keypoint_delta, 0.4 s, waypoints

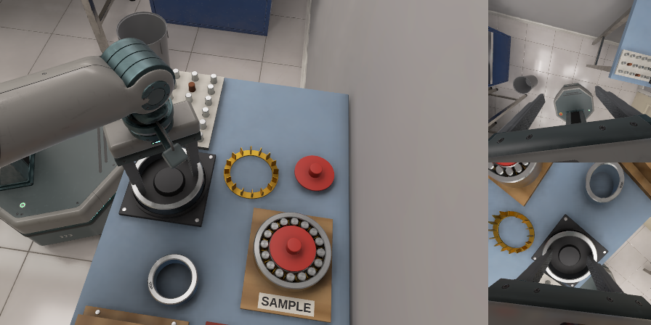R -114 587 303, 0 100 0, -92 0 -39, 87. L -182 367 820, 0 100 0, 23 0 -97, 128. Camera 620, 4 87 50, 100 -4 0

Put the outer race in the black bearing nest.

R500503500505500502495500498 L500500501500500499499500499
